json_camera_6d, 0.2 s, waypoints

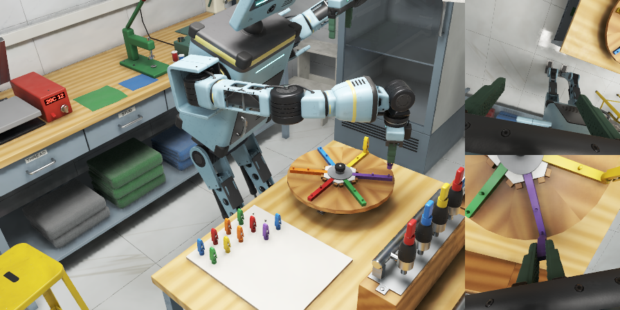R 479 6 1450, 8 82 56, 25 -56 79, 12. L 385 -448 1714, 8 83 56, -61 48 -62, 110. Base. Camera 1023, -8 -82 -56
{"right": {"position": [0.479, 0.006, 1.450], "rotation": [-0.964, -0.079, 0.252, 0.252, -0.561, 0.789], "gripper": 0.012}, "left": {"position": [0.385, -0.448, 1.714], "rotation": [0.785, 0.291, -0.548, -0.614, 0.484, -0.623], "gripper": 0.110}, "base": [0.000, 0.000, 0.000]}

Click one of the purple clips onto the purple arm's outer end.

{"right": {"position": [0.480, 0.012, 1.453], "rotation": [-0.965, -0.079, 0.252, 0.252, -0.561, 0.789], "gripper": 0.000}, "left": {"position": [0.385, -0.448, 1.714], "rotation": [0.785, 0.290, -0.547, -0.614, 0.485, -0.623], "gripper": 0.110}, "base": [0.000, 0.000, 0.000]}
